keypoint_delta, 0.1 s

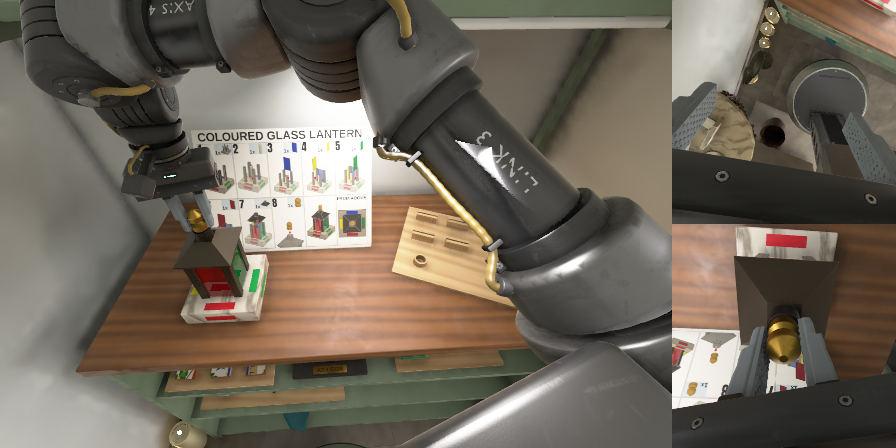R -239 318 341, 0 100 0, -94 0 -33, 26. L -343 132 49, -12 98 12, 97 9 24, 110. Base. Head -21 44. Camera 539, 0 69 72, 100 0 0

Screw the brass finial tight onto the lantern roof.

R500501500495500498503500502 L500500500 B500500500 E501500
